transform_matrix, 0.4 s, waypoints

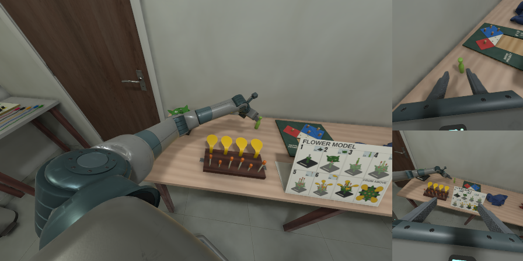R 352 -360 1479, 63 46 -62, 60 -80 2, 128. L 887 194 972, 71 -21 -67, -29 -96 0, 54. Base. Head 39 44. Camera 118 50 1514, 55 46 -70, 63 -77 0
right matrix: 0.487 0.604 0.631 0.352 0.391 -0.797 0.461 -0.360 0.781 0.022 -0.624 1.479; gripper: 0.128
left matrix: 0.644 -0.286 0.710 0.887 -0.195 -0.958 -0.209 0.194 0.740 -0.003 -0.673 0.972; gripper: 0.054
base: 0.000 0.000 0.000
head: 0.686 0.769

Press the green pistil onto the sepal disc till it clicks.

right matrix: 0.486 0.604 0.632 0.352 0.391 -0.796 0.461 -0.360 0.782 0.023 -0.623 1.479
left matrix: 0.638 -0.322 0.699 0.929 -0.221 -0.947 -0.235 0.166 0.738 -0.005 -0.675 0.951
